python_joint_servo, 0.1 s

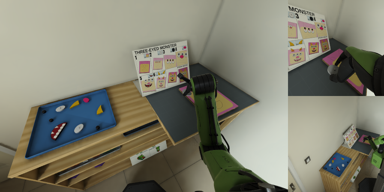R joints 28 23 124 -111 53, 542 -302 132, 31 10 -95, 62 -77 12, 22, tips 16 20 125, 15 70 126, 6 44 67, -10 41 60. Torso joints 594. Base. Head -7 46. Camera 130 -9 550, 69 -8 -72, -12 -99 0
arm.servo_j([0.482, 0.407, 2.165, -1.931, 0.922])
arm.gripper.move(0.022)
arm.move_thumb(0.016, 0.020, 0.125)
arm.move_index(0.015, 0.070, 0.126)
arm.move_middle(0.006, 0.044, 0.067)
arm.move_ring(-0.010, 0.041, 0.060)
torso.move(0.594)
base.move(0.000, 0.000, 0.000)
head.move(-0.116, 0.799)

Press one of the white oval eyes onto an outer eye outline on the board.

arm.servo_j([0.493, 0.467, 2.050, -1.890, 0.999])
arm.gripper.move(0.006)
arm.move_thumb(0.016, 0.025, 0.124)
arm.move_index(0.015, 0.064, 0.124)
arm.move_middle(0.006, 0.044, 0.068)
